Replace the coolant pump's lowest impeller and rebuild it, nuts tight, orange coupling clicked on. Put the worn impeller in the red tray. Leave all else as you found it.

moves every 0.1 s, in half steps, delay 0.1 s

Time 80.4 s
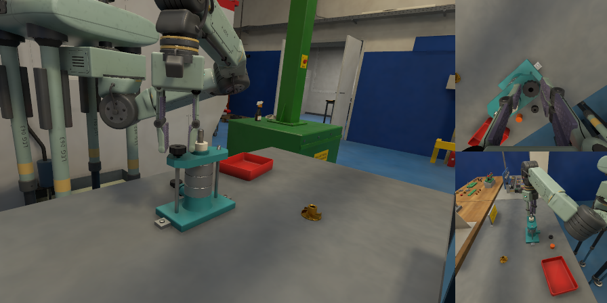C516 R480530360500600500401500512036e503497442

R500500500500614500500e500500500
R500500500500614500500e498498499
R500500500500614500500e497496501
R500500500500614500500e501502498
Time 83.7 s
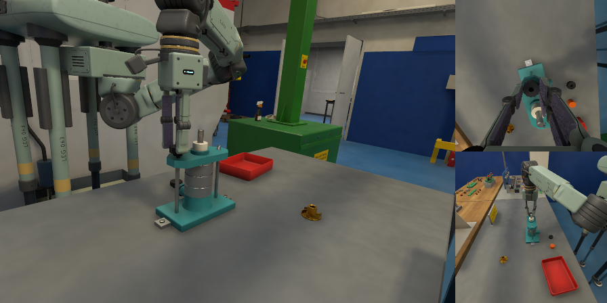C516 R480530360500600500441500580029e500489445

R500496500498386499500e499496504
R500496500500388500500e503506499
R500496500498386499500e500502500
R498496499498386499500e502502501
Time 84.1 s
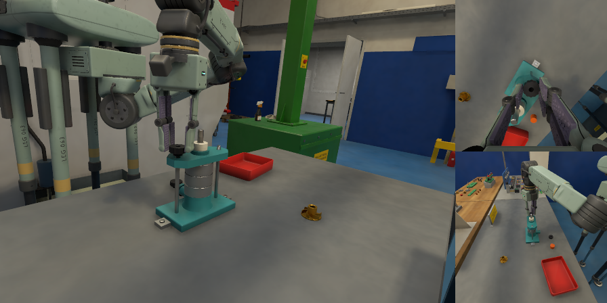C516 R480530360500600501400500510029e500490445

R498496499500386500500e500500500
R500496500500386500500e497496501
R500496500498386499500e494488504
R500496500498384499500e497494501
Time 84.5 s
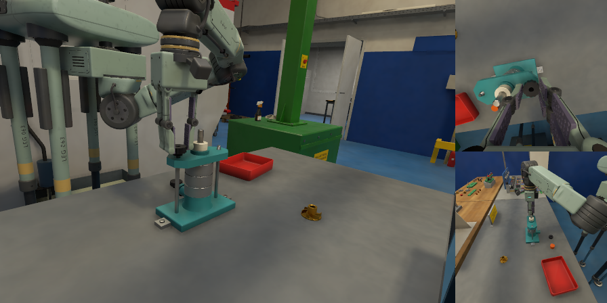C516 R480530360500600500425500434029e500490445

R500494500500386500500e503504497
R498494499500386500500e501504496
R500494500498386499500e498496499
R500494500500386500500e495490502
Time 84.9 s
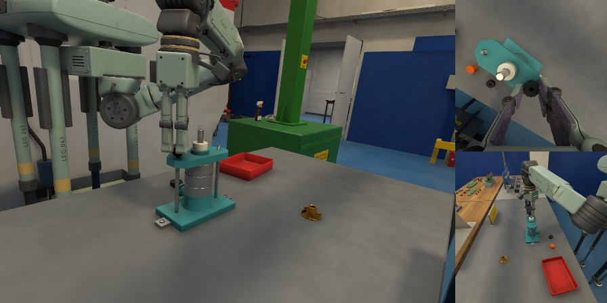C516 R480530360500600500511500401029e500490445

R500494500500388500500e495488502
R500494500498410499500
R500498500500454500500
hold
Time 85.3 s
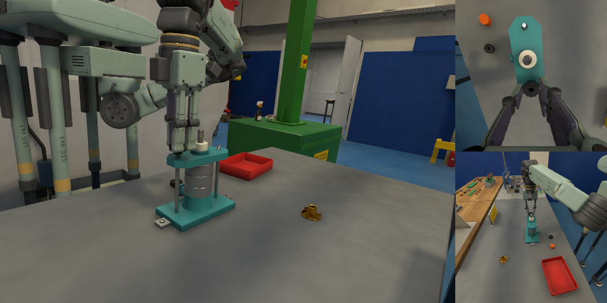C516 R480529360500600500572499431029e499486446

hold
hold
R500488500
R497476501500504500500e497498497
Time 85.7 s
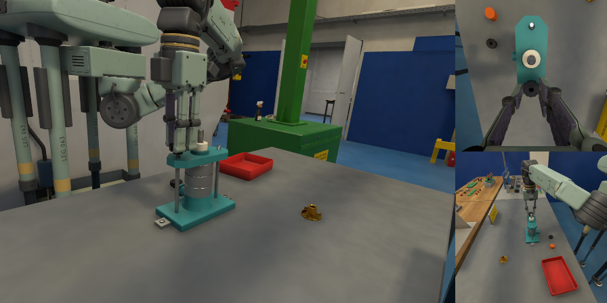C516 R480529360500600500573500432029e499486446

R494464506500514500500e496496499
R486458514500522500500e497494503
R481468523500524500500
R474486531501524498500
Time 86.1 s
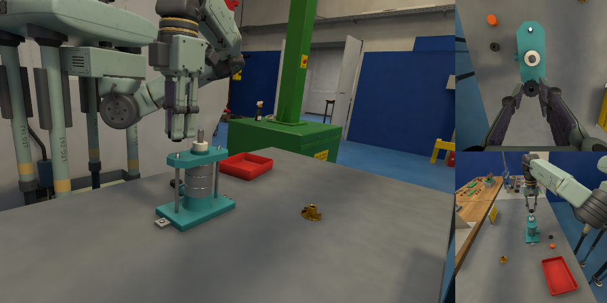C516 R478522362500600500565500424029e498485447

R463500542500528500500
R454510549502532501500
R453522553502536501500
R456534550502538501500e518536526
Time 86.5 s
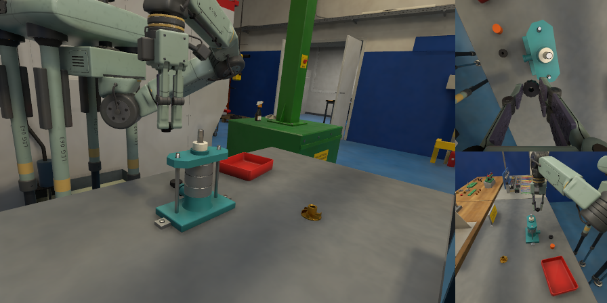C516 R471522370501600499550499414029e499487452

R459548547501538503500e522546523
R467556539501538503500e520548516
R474564531502538501500e519548511
R479568522500538500500e519552505
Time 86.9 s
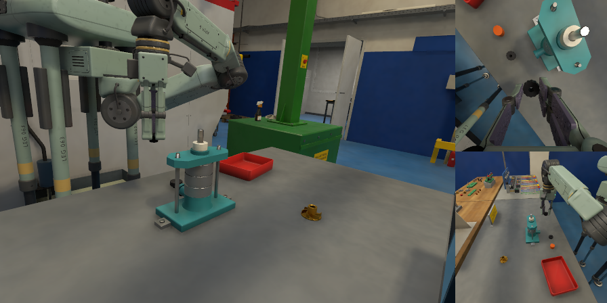C516 R463531380500600500524500403029e502495457

R483574517500538500500e516546508
R489576513500538500500e506524517
R493574508500536500500e505522515
R496574505500534500500
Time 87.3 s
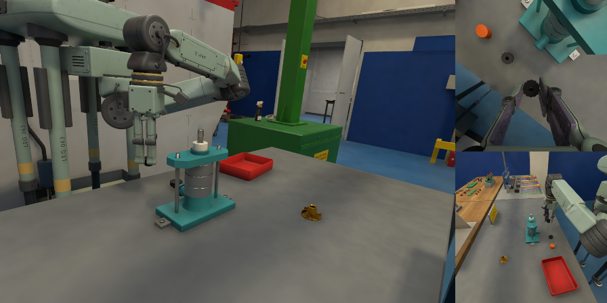C516 R459547383501600500496500400029e505503459

R499568504500524500500
R499554502500512500500
R500536500
R500522500
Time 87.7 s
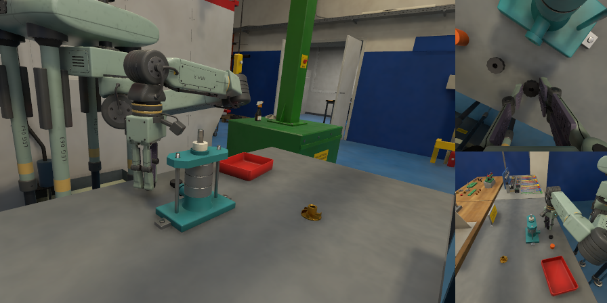C516 R459561384500600500478500402029e507511460

R500510500
hold
hold
R500500500500500500514
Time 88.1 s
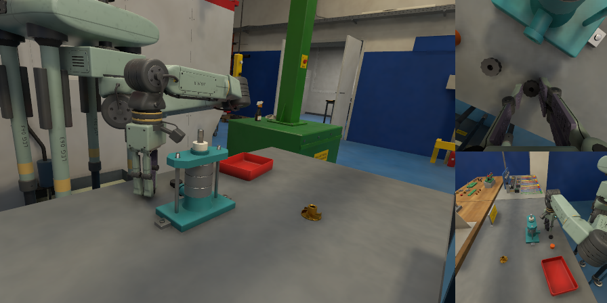C516 R459564384500600500478500402029e507512460

hold
hold
hold
hold
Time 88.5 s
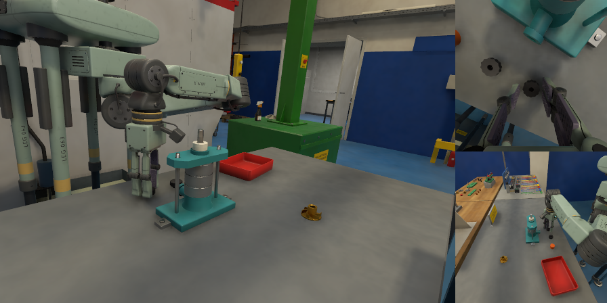C516 R459564384500600500478500402044e507512460

hold
R500494500
R500482500
R500470500500508500500
R500460500500522500500
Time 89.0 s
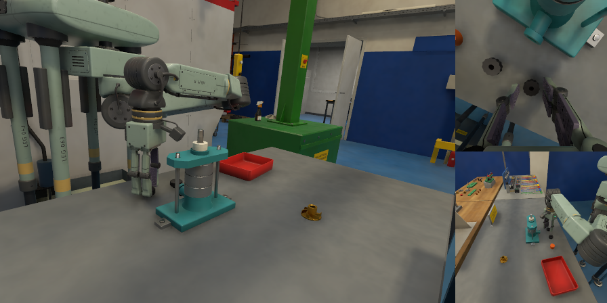C516 R459562384500600500478500403044e507510460

R503456499500534500528e497486497
R503456499500538500500e492468505
R503456499500538500500e493474502
R503456499500538500500e496488492
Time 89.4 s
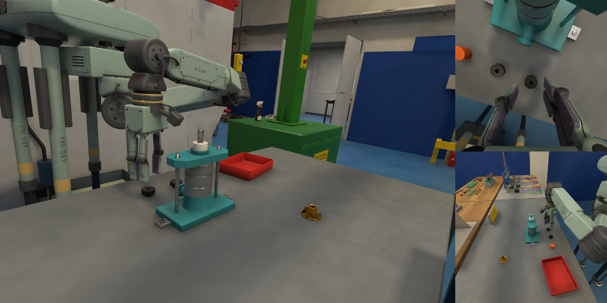C516 R459554384500600500458500409049e506507460

R505456498502538501500e496484494
R505456498502538501500e489466502
R506454496500538500500e491472501
R508456496500538500500
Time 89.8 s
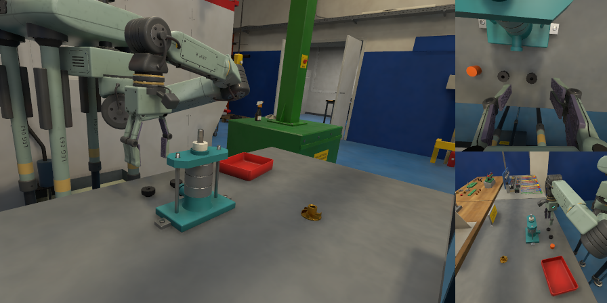C516 R460544384500600500434500425072e505502460

R510460495500538500500e498490493
R513460494500538500500e491474501
R513458494500538500500e492478497
R514458492500538500500
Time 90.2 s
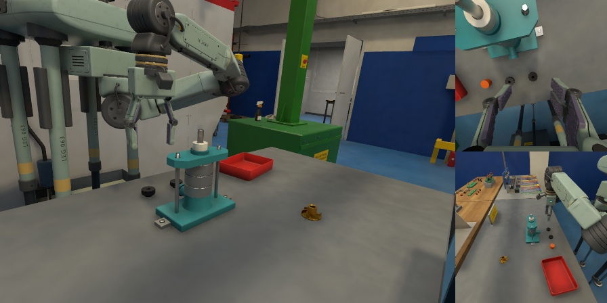C516 R462535383500600500416500446072e504499459

R518462492500538500500e498494489
R521462490500538500500e490478498
R522464491501538498500e493482495
R524466487501538498500e498492489
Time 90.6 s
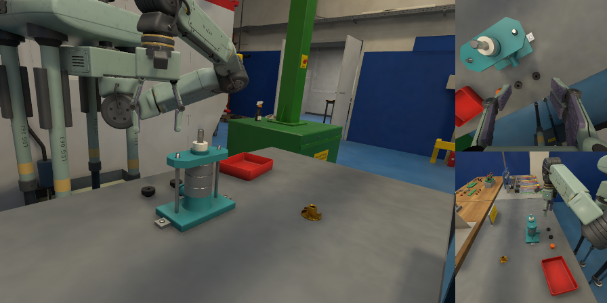C516 R466526381500600500404500472072e503496458

R527470484500536500500e494484494
R531472486500536500500e493484495
R533476486500538500500e500498489
R536480483500538500500e497494490
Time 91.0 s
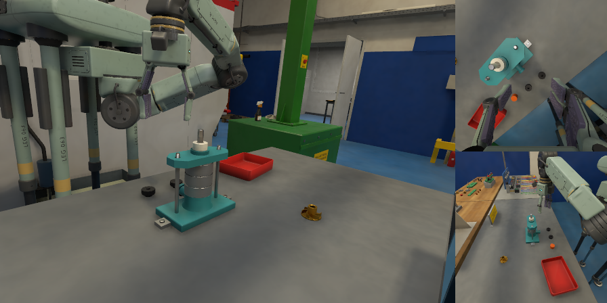C516 R471519378500600500400500499072e502493456

R537484481498538499500e496488494
R536486483499538497500e498492493
R538492482501538498500e496490492
R539496480501538498500e497494490
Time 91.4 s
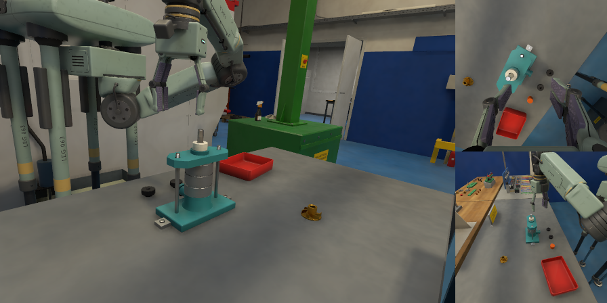C516 R479515375500600500404500527072e501492454

R537500481500536500500e502506488
R533510484500536500500e506512489
R528522487498536499500e502506501
R516534491498536499500e504510508
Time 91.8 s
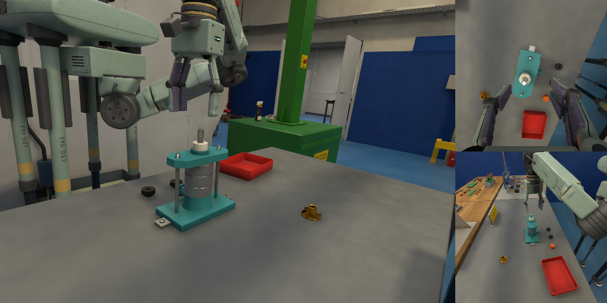C516 R488516370500600500417500555072e502492452

R508546496501528498500
R503560499500514500500
R500566500
R502558501
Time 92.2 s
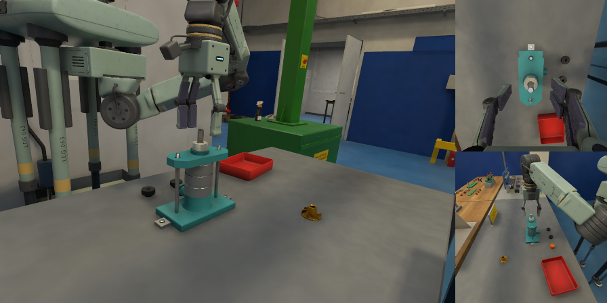C516 R489527370500600500427500568072e504498453

R500544500
R500534500e500502511
R500520500e497490509
R500508500
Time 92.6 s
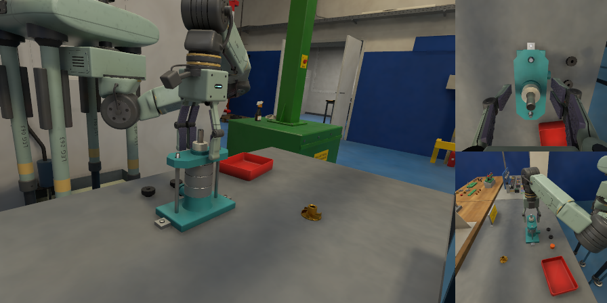C516 R489536370500600500427500568072e505501455

hold
hold
R500500500500500500460
R500500500500500500460
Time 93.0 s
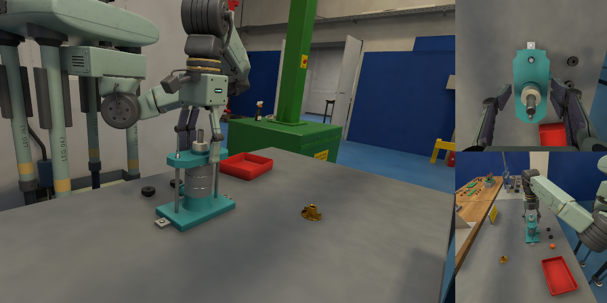C516 R489537370500600500427500568072e504500455

R500500500500500500460
R500500500500500500460
R500500500500500500460
R500500500500500500490
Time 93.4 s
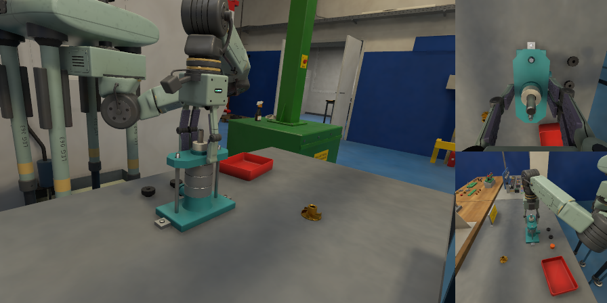C516 R489537370500600500427500568058e504500455

R500500500500500500490
R500500500500500500490
hold
hold
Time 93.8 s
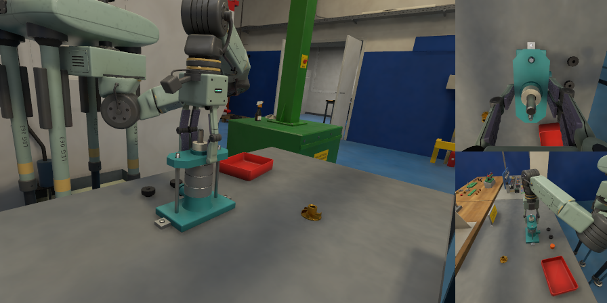C516 R489537370500600500427500568057e504500455

hold
hold
R500490500
R500478500
R500458500
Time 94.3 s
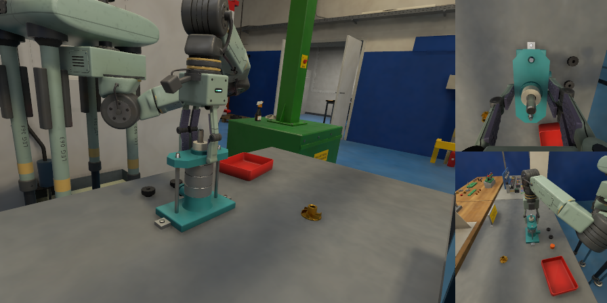C516 R489536369500600500427500568057e504500455

R497442501
R497430501
R498428499
R498438499
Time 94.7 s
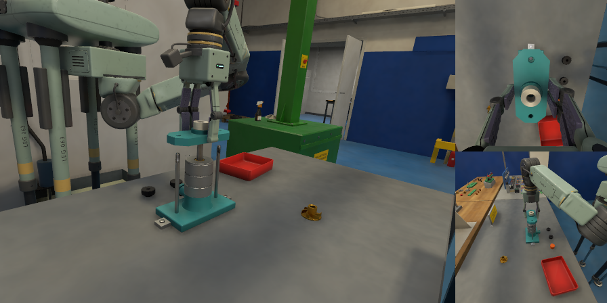C516 R489525370500600500427500568057e503495454

R494452498
R481462489
R464470481
R453482472
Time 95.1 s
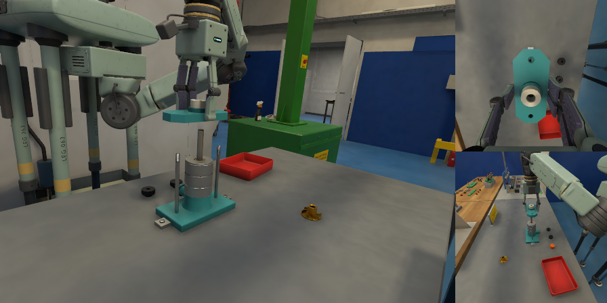C516 R485515367500600500427500568057e500488449

R446492468
R432504460
R417510453
R410520448
